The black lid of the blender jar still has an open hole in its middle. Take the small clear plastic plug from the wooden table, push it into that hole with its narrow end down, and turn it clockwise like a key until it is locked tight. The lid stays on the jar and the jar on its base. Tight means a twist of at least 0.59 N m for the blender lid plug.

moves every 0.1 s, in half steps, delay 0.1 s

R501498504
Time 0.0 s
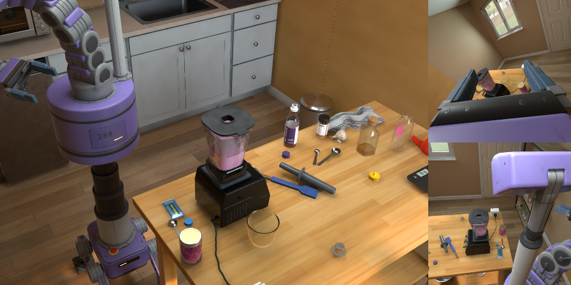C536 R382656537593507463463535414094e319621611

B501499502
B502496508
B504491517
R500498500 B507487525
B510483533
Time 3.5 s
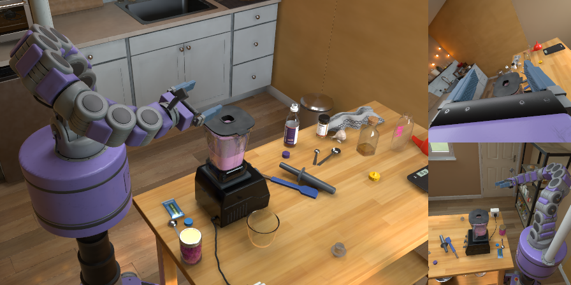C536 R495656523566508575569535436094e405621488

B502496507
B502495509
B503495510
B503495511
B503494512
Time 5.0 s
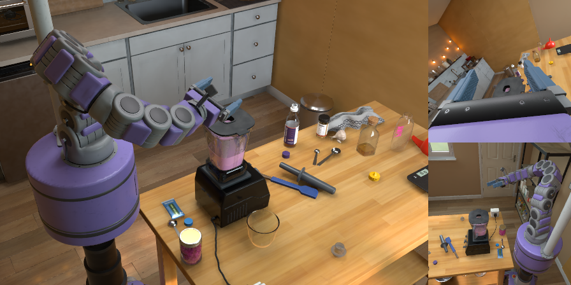C536 R508656530554507584577535447094e423621482

B505491517
B505491517
B504491517
B504492516
B504492515
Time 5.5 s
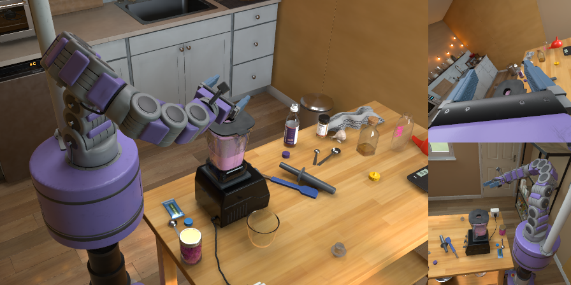C536 R513656534549508587580535452094e431621481

B504492515
B504493514
B504494513
B503494512
B503495510
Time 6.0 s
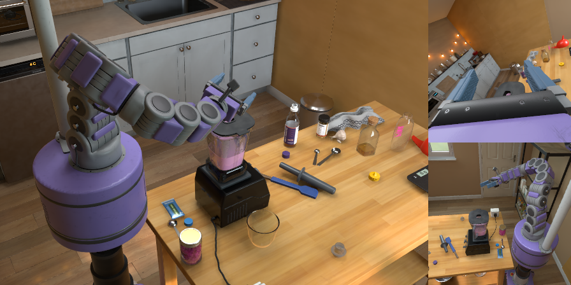C536 R517656537544507589583535456094e438621480

B503495509
B502496508
B501497506
B501498504
B501498503
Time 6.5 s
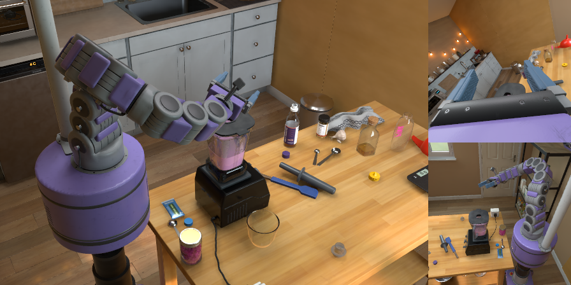C536 R519656539541507591584535459094e442621480

hold
hold
hold
hold
hold
hold
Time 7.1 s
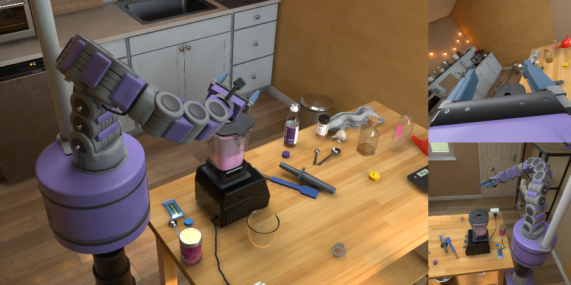C536 R519656540541508591584535459094e443621480

hold
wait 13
R514514498496504503500
R533532491491508506500
R552550485485512509500
R562562484482514511500
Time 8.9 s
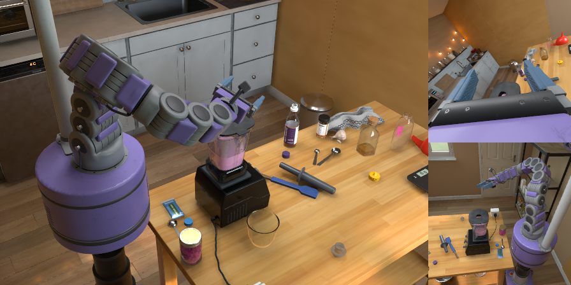C536 R524661538544513589582535455094e446622480

R568570483480516513500
R574576480478520514500
R573582478478522514500
R571584478476520514500
R568584481476518512500
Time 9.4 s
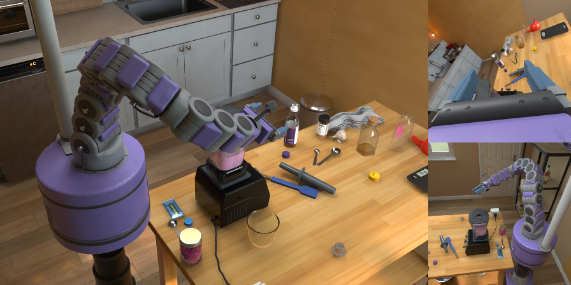C536 R544681532554533577569535437094e461625483

R567586479478520512500
R565586479478520514500
R563586477478520512500
R560588480478520512500
R558590480478520512500
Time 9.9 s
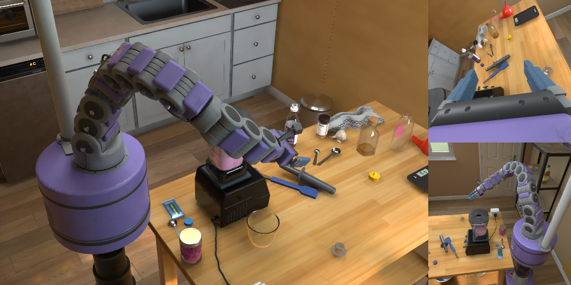C536 R563706526559554560554529421094e479632490

R555590479478518512500
R551592479480518511500
R549592480479518509500
R546594482481516509500
R544596483481516509500
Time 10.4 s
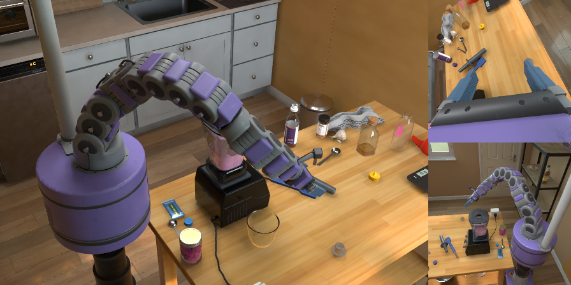C536 R578731521560569541539519410094e497644499

R542596483481516509500
R538598484481516509500
R534598484483514509500
R532594485485514507500
R526594488485512507500
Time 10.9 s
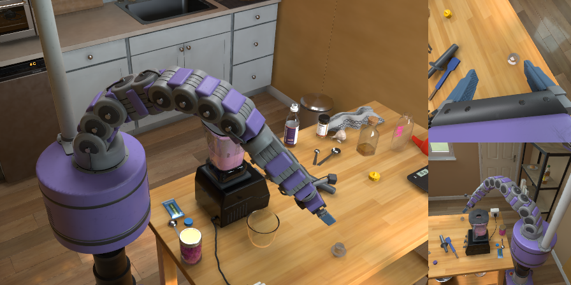C536 R590759517556580523526509404094e514662509

R522580488487512504500
R517568491488510504500
R510552496492506501500
R508534497494504501500
R502514498
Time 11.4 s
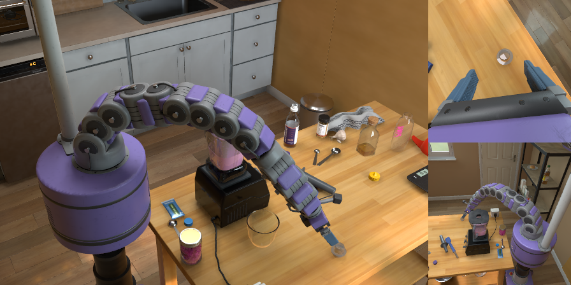C536 R596779514554584511519501402094e523680515

hold
R496498501500502498500
hold
hold
hold
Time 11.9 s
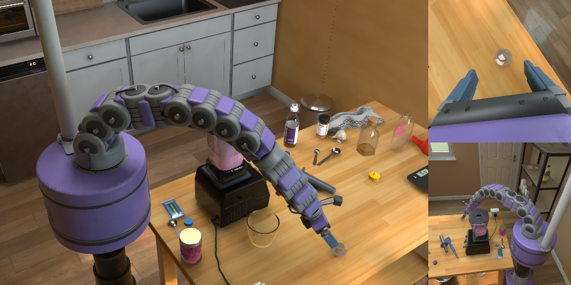C536 R596780514554584509517500401094e524682516

hold
R494496501
R492494501
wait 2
R498498498500500500460
R504506497500500500460
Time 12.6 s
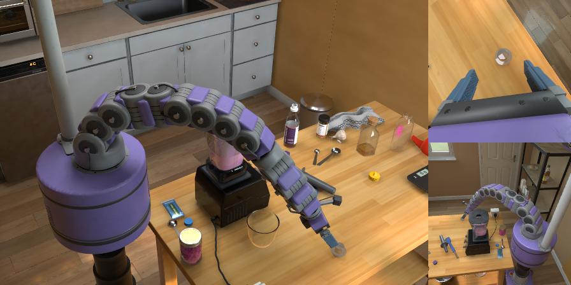C536 R596780514554584509517500401093e523682516

R514518498500500500460
R522530498500500500466
R530534499
R533538501
R531540501500502498500
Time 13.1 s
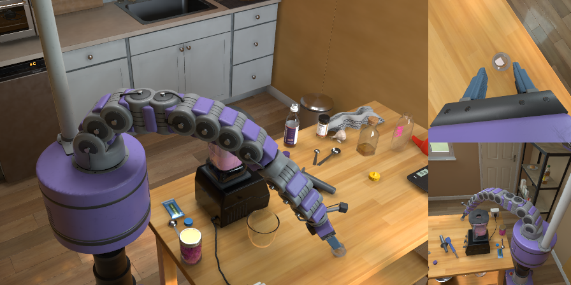C536 R602788513553584510517501401048e526691516

R524534500
R519528503
R513518504
R507512503
R504500501
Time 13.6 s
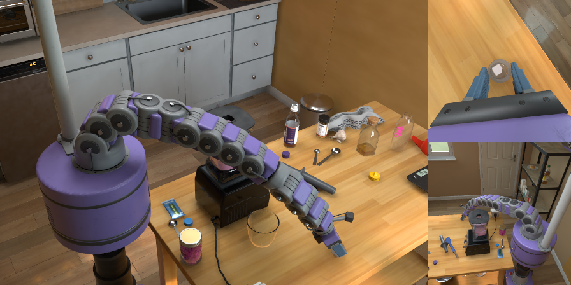C536 R608797513553584509516501401046e528706519

hold
hold
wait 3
R498494502
R500494502
hold
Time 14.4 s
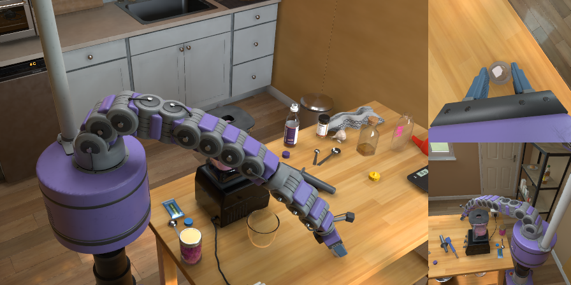C536 R609797513554584509516500401046e528708520

hold
hold
R496496503500500500460
R496496503500500500460
R496496501500500500460
hold
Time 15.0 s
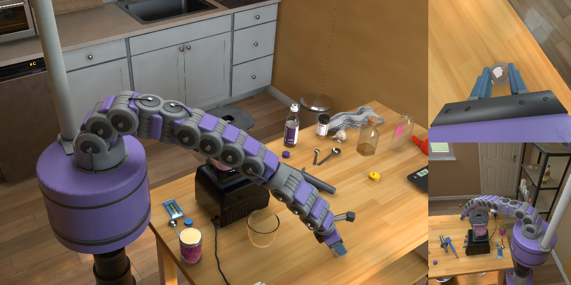C536 R609797514554584509516500401032e528708520

hold
hold
R490486504
R481470505
R469446507
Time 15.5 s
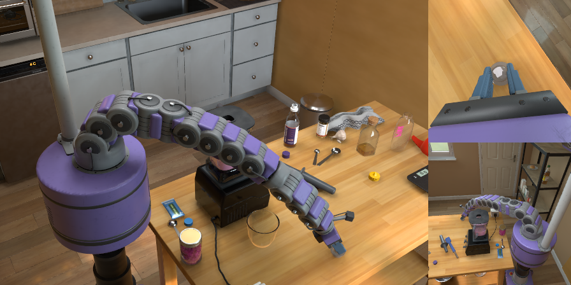C536 R608796514554584509516500401030e528706520

R457430509
R454416514
R450410516500498502500
R450406516
R452402518
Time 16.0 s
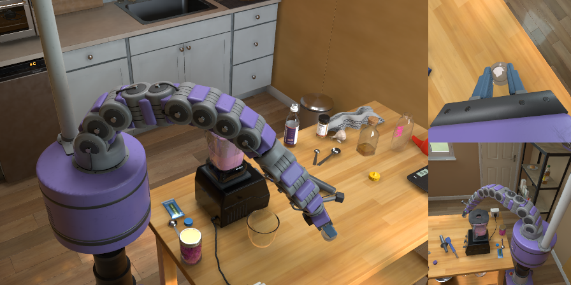C536 R597776516555583508516499401030e524681519

R456400517500498502500
R456402517
R458402515500498502500
R462398514500498502500
R464398516500498502500
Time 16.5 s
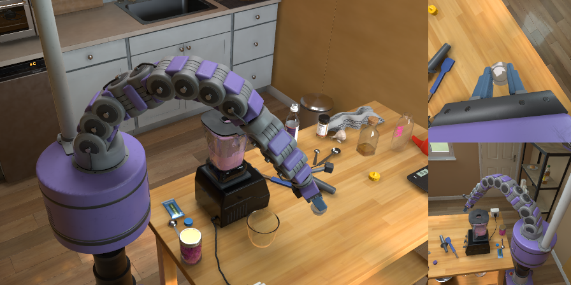C536 R586750521555583509517499401030e514655519

R466400518500496502500
R469398519
R469396519500496502500e461424537
R469398521
R467398524500496502500
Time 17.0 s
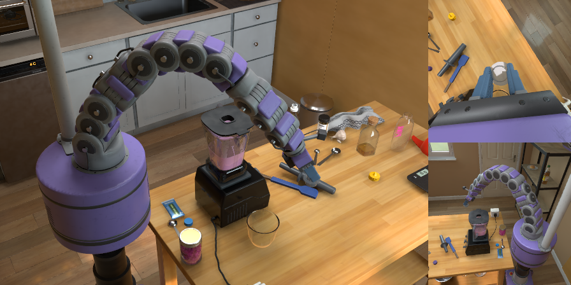C536 R577723525554584510520499402030e502632526

R464400526500496500500
R458402531502494500500
R451408534502494502500
R447412537500494502500
R438420545500492502500
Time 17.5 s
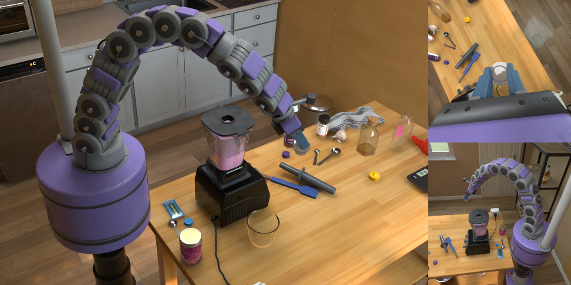C536 R568701532554583512523499403030e487613535

R433428549500492502500
R426438553500490502500
R420450558500488502500
R415464561500486502500
R413476561500486502500
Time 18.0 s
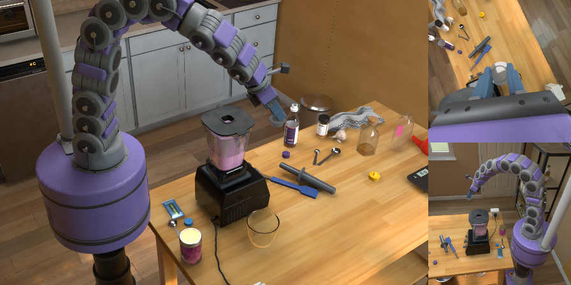C536 R547683546552584517532499405030e467600545

R413484563500486502500
R411492563500484502500
R411500563500482502500
R414512559501482504500
R429522550501484504500
